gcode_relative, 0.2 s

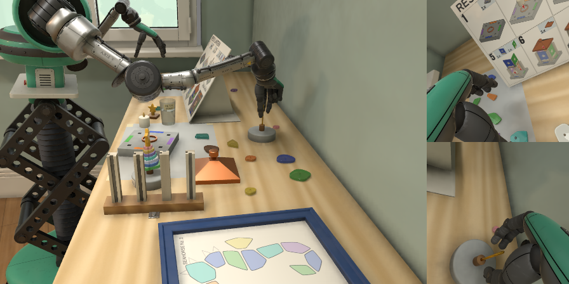R 621 -324 894, -1 -1 -100, 70 72 -1, 35, tips 15 22 124, 23 72 125, 6 72 125, -10 40 66, -21 39 59. L 377 268 990, -5 0 -100, -100 0 5, 96, tips 15 12 123, 21 -106 124, 4 -106 125, -13 -107 122, -28 -104 102. Base. Camera 80 -1322 1268, 32 86 -40, 94 -35 0

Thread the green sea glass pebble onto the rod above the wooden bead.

T1 G91 G1 X-1.3 Y-3.5 Z45.2 A-0.1 B-0.1 C-1.0 S57.2
T1 M100 (thumb) 0.0 -5.0 0.0
T1 M100 (index) 0.0 5.2 0.0
T1 M100 (middle) 0.0 5.2 0.0
